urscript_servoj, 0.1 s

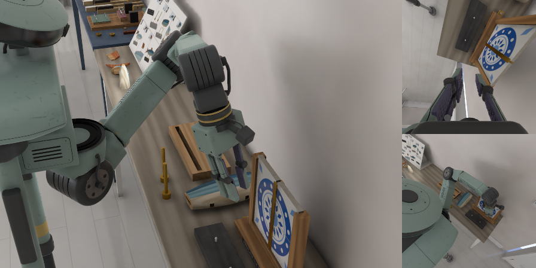R joints -36 116 49 120 60 98 -31, 508 -221 293, 23 -18 -96, 91 40 14, 28. Torso joints 604. Base. Camera 209 -955 916, 25 80 -54, 95 -30 0
servoj([-0.6218, 2.0284, 0.8561, 2.1015, 1.0489, 1.7146, -0.5456])
rq_move(196)
set_torso([0.604])
set_base([0.000, 0.000, 0.0000])

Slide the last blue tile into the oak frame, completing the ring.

halt
